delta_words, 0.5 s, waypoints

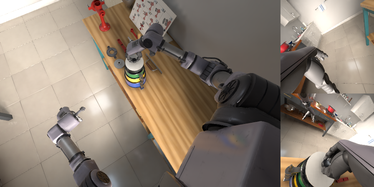R -37 713 463, 0 100 -1, -100 0 -3, 19, tips 15 28 124, 22 62 126, 5 61 125, -12 42 56, -28 40 51. L -412 848 159, 0 100 0, 84 0 -54, 96, tips 15 12 123, 26 -105 124, 5 -106 125, -16 -106 122, -40 -102 103. Base. Camera 971, 0 94 33, 100 0 0

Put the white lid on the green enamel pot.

R down 17 away 1 tipaway 0 close 15t504526490i499484494m500488495r500500500l500499500 L right 0 B500500500
